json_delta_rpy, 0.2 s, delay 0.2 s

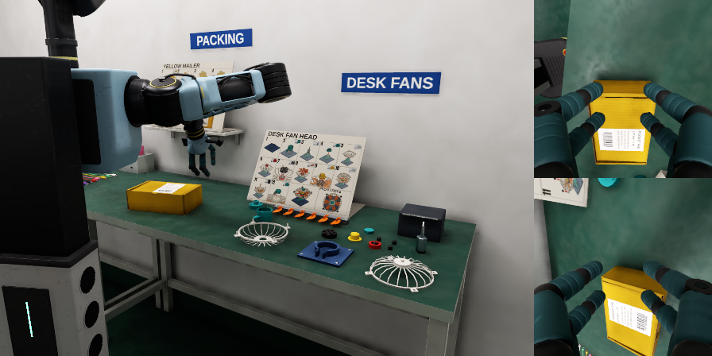R 446 -213 172, 47 -6 -88, -87 12 -47, 40, tips 19 -28 131, 19 28 131, -19 28 131, -19 -28 132. L 533 113 183, 0 0 -100, 99 -13 0, 40, tips 19 28 131, 19 -28 131, -19 -28 131, -19 28 131. Base. Camera -813 -585 455, 96 12 -24, 13 -99 0

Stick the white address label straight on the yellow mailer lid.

{"done": true}
